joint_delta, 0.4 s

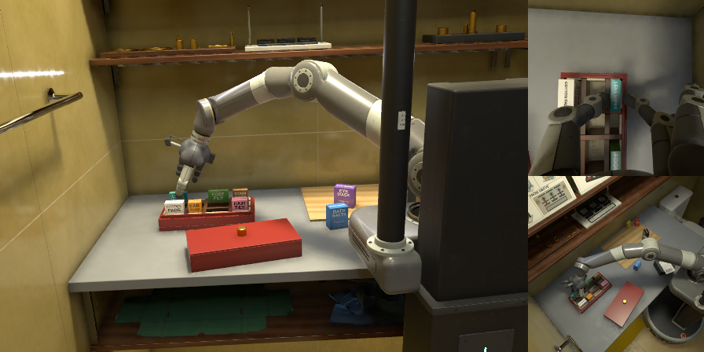R joints -36 58 11 54 -8 56 29, 633 595 99, 9 41 -91, 99 -14 4, 23, tips 0 -24 176, 30 114 166, 0 22 178, -30 110 167. Torso joints 720. Camera -865 492 606, 95 -11 -31, -13 -99 -4

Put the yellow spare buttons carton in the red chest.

R541417513593487537424526t500486500i500510492m500512500r500513490
